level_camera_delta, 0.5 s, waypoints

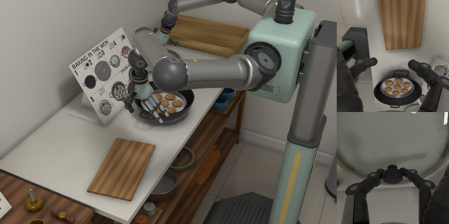R -50 1095 2041, -30 94 15, -44 0 -90, 27, tips 0 -25 145, 23 102 130, 0 20 147, -23 102 130. L -92 945 1277, 0 100 -1, -90 0 44, 57, tips 0 38 135, 23 -100 131, 0 -37 137, -23 -101 131. Base. Camera 1150, 1 59 81, 100 -1 0

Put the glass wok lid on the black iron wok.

R502471495500500500482t500527488i500488510m500464481r500488510 L500500500500500500501t500500500i500496497m500500500r500498498 B500500500
